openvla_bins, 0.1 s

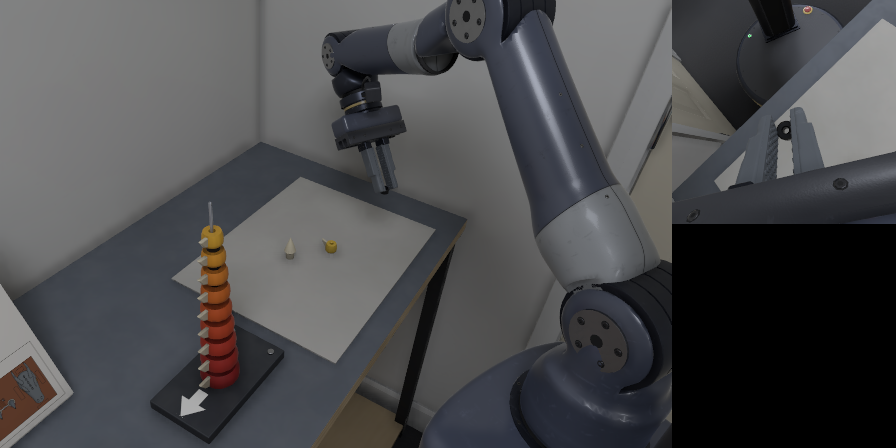R 81 -67 931, 28 96 2, -86 26 -43, 14. Base. Camera 661, 8 -80 -60

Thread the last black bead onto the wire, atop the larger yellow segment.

119 129 112 125 146 142 1 128 128 128
